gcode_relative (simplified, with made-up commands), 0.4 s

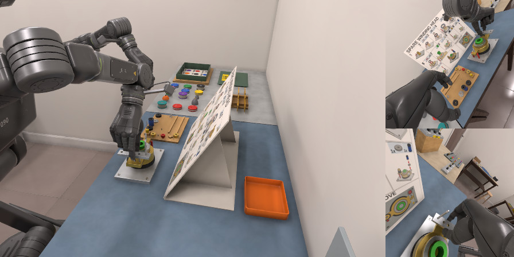R 471 -77 88, 0 -3 -100, -14 -99 3, 8, tips 16 30 124, 15 61 126, 7 45 62, -10 43 56, -22 42 51. L 434 274 162, 0 0 -100, -81 58 0, 61, tips 15 -9 124, 24 -85 126, 6 -85 125, -10 -40 66, -21 -40 59. Base. Camera 619 -703 533, 2 87 -50, 100 -1 3

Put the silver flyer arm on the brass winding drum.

T1 G91 G1 X-0.8 Y-0.1 Z-9.2 A0.0 B0.0 C0.0 S0.0
